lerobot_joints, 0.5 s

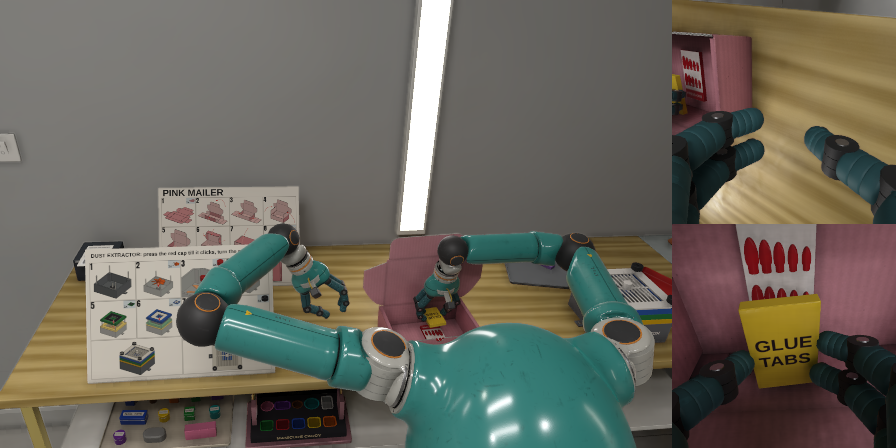R joints 119 43 -73 109 80 -91 -2, 485 6 68, 25 2 -97, -8 100 0, 38, tips 0 -28 145, 12 29 147, -12 25 146. L joints 124 114 -87 121 131 -71 -55, 412 285 150, 4 -50 -87, -8 86 -50, 26, tips 0 22 145, 12 -21 146, -12 -21 146. Torso joints 341. Base. Camera -621 405 944, 87 -10 -48, -10 -99 3
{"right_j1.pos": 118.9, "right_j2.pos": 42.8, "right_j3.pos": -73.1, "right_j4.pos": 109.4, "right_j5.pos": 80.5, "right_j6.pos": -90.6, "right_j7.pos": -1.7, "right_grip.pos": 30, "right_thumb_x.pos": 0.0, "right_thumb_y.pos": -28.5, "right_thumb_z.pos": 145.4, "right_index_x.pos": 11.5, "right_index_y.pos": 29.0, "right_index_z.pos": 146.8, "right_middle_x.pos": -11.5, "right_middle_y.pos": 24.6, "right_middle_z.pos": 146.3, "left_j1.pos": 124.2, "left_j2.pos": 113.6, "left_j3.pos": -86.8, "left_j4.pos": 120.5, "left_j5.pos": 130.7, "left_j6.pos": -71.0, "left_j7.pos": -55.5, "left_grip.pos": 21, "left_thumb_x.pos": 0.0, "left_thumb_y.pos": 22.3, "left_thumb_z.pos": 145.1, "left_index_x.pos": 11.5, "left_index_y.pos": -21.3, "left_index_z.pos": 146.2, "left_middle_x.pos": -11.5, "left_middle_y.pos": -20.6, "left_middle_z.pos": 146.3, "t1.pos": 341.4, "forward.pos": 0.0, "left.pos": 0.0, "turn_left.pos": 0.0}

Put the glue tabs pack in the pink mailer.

{"right_j1.pos": 115.8, "right_j2.pos": 41.9, "right_j3.pos": -76.3, "right_j4.pos": 109.7, "right_j5.pos": 76.3, "right_j6.pos": -87.4, "right_j7.pos": -0.6, "right_grip.pos": 19, "right_thumb_x.pos": 0.0, "right_thumb_y.pos": -24.5, "right_thumb_z.pos": 144.4, "right_index_x.pos": 11.5, "right_index_y.pos": 23.0, "right_index_z.pos": 145.8, "right_middle_x.pos": -11.5, "right_middle_y.pos": 23.6, "right_middle_z.pos": 146.3, "left_j1.pos": 123.9, "left_j2.pos": 113.4, "left_j3.pos": -87.1, "left_j4.pos": 120.5, "left_j5.pos": 130.6, "left_j6.pos": -70.7, "left_j7.pos": -55.7, "left_grip.pos": 21, "left_thumb_x.pos": 0.0, "left_thumb_y.pos": 22.5, "left_thumb_z.pos": 145.1, "left_index_x.pos": 11.5, "left_index_y.pos": -20.5, "left_index_z.pos": 145.5, "left_middle_x.pos": -11.5, "left_middle_y.pos": -20.6, "left_middle_z.pos": 146.3, "t1.pos": 343.4, "forward.pos": 0.0, "left.pos": 0.1, "turn_left.pos": 0.0}
